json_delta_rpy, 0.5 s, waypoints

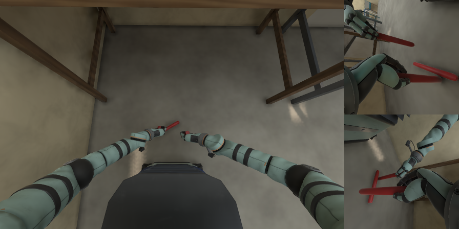R 395 -82 239, 40 13 -91, 1 99 14, 17, tips 13 25 105, 18 54 105, 4 55 105. L 432 77 170, 43 5 -90, -9 100 2, 14, tips 13 -25 104, 18 -49 104, 4 -53 105. Base. Head 0 46. Camera 325 0 1014, 23 0 -97, 0 -100 0

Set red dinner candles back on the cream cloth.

{"right": {"position": {"x": 11.3, "y": 13.3, "z": -6.6}, "rotation": {"roll": -0.8, "pitch": -0.5, "yaw": -10.7}, "grip": 0.02, "thumb": {"thumb_x": 1.5, "thumb_y": 16.0, "thumb_z": -5.5}, "index": {"index_x": -1.0, "index_y": -9.5, "index_z": -3.5}, "middle": {"middle_x": 0.0, "middle_y": -6.0, "middle_z": -2.0}}, "left": {"position": {"x": 2.3, "y": 4.7, "z": 0.5}, "rotation": {"roll": -1.7, "pitch": 1.1, "yaw": 0.0}, "grip": 0.00, "thumb": {"thumb_x": 1.7, "thumb_y": -18.6, "thumb_z": -6.8}, "index": {"index_x": -0.9, "index_y": 6.4, "index_z": -1.9}, "middle": {"middle_x": 0.2, "middle_y": 11.9, "middle_z": -5.2}}, "base": {"forward": -0.2, "left": 0.0, "turn_left": 0.0}}
